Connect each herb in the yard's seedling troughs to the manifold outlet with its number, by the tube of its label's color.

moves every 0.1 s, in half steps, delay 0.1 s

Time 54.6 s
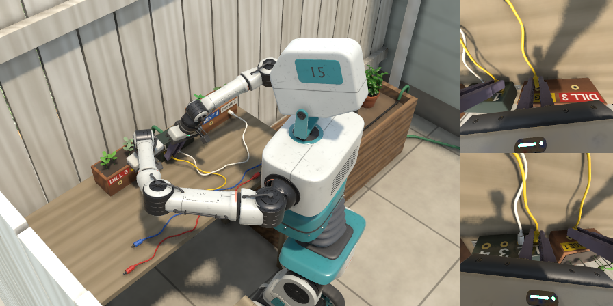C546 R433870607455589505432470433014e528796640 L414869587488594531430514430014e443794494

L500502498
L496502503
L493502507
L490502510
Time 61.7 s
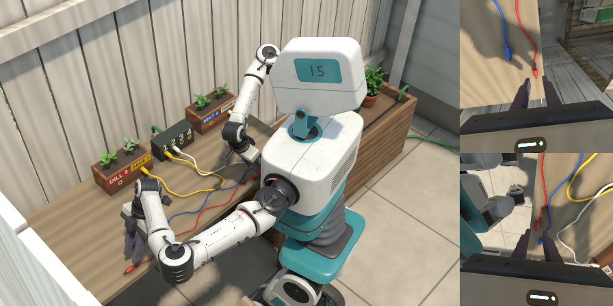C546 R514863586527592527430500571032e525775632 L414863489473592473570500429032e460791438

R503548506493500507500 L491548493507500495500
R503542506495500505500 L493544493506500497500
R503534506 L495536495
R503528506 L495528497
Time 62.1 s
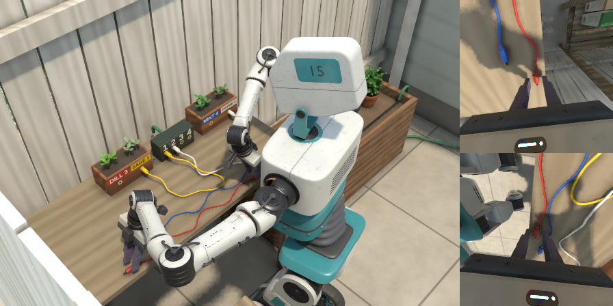C546 R514872587524594523430500572032e526780635 L412872488477594477571500429032e461793438

R505522503 L496520499
R502516502 L498514498
L500508498
hold
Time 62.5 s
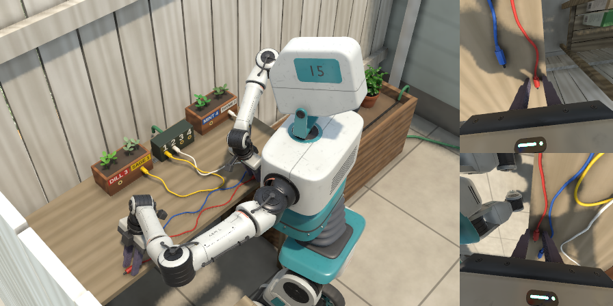C546 R515877588524594523430500572032e526783636 L412877487477594477571500429032e460794438

hold
R500502500500500500468 L500502500500500498468
hold
hold
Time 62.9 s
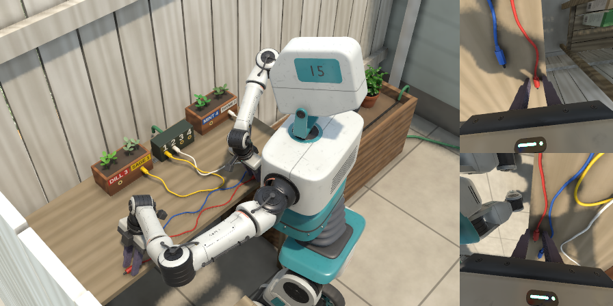C546 R515877588523595523430500572032e526783636 L412877487477595477571500429032e460794438

hold
hold
hold
hold
hold
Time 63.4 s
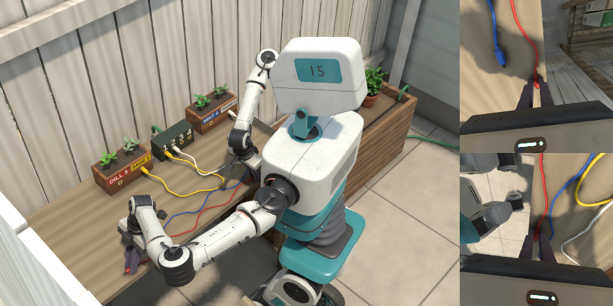C546 R515877588523595523430500572014e526783636 L412877487477595477571500429014e460794438

R496488503500498500500 L498486502500502500500
R494470503500494502500 L499470504498506500500e504488497
R494450503502486502500 L499450508498514502500e507486493
R493440505504476501500 L500434512497524505500
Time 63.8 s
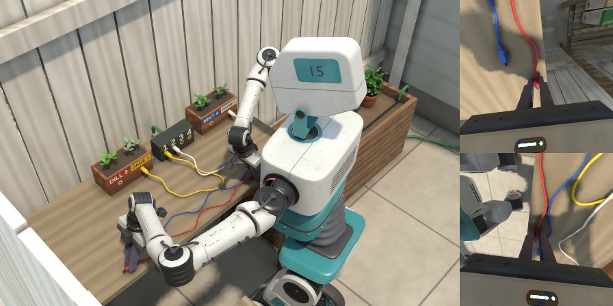C546 R515874588522595523429500570014e527781636 L411874488477595477569499428014e460793438

R490432504507468503500 L498426513497530505500
R490426504509466503500 L496422515497534505500
R487426506509466505500 L497420519497534505500
R481430509507466507500e519450493 L497424527497534505500
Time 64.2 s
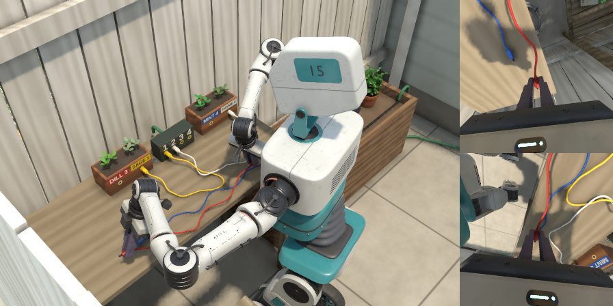C546 R512858589513594532414494550014e528772634 L411856491468593482549500413014e463791435

R470436515505466507500 L495432543496534503500
R460442517505466507500 L494442558498536502500
R449456523506466509500 L494460570498536502500
R441468524504466510500 L493478576500536502500e478472534
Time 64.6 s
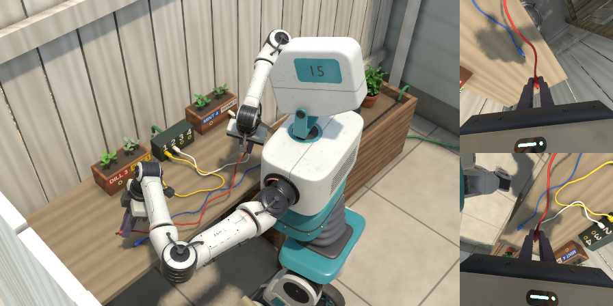C546 R507845592500593537405489529014e533763634 L410844499462592489528499404014e462788437

R436482527502466510500 L492492581500534502500
R434494528500466510500 L492500583500534502500
R432502528500464510500 L492506585500536500500
R432506528500464510500 L492506585502536500500
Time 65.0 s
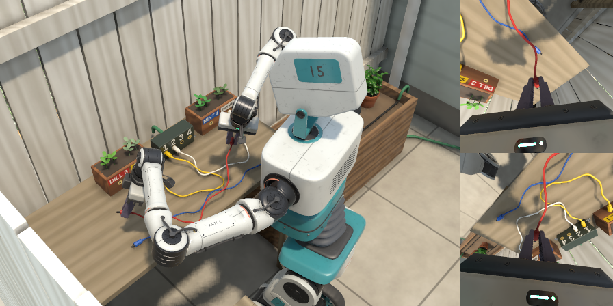C546 R491841598482592536402481501014e537763638 L409841519459591500498499400014e456783445

R432506530497466509500 L492508583502536500500
R430508530497466507500e521520529 L494508582502536498500
R430508528497464507500e521520527 L492508583499536496500
R430510528497464507500e519526527 L492508583499536496500
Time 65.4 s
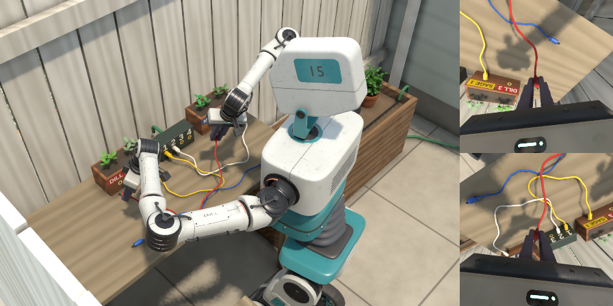C546 R478842604470591529405476479014e541768645 L407842535462592510474499403014e451781456

R432514530497464505500e515532526 L492512581499536496500
R432522530496464503500e510532521 L491520579499534496500
R438532529496464503500 L488532573499534496500
R446542528496464503500 L485544566497534496500
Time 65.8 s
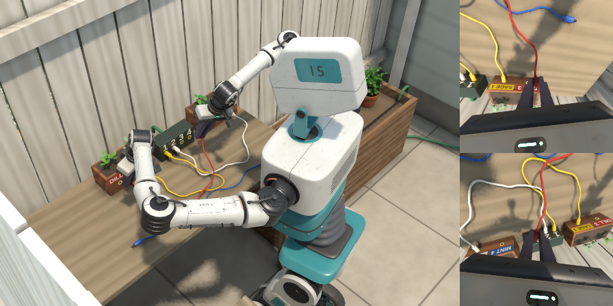C546 R461847611461591516417472452014e543774649 L405846555470594519447500415014e446780468

R460556525498464502500 L482558550497532496500
R471568521500468500500 L481568534498528498500
R480566516500480500500 L485568519500518500500e494526521
R488558510 L488560510
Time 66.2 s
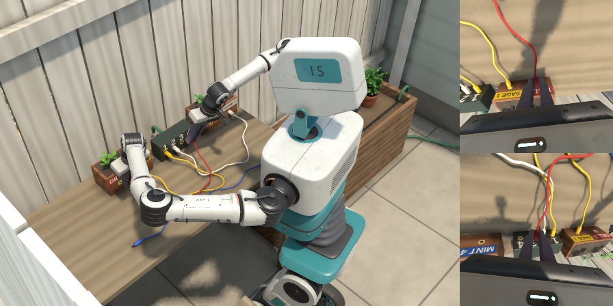C546 R454858616458591505430471435014e544784653 L402858564477595522431500428014e443786479

R493544507 L491544506
R495532505 L495532505
R496520503 L498520502
R500512500 L500512500
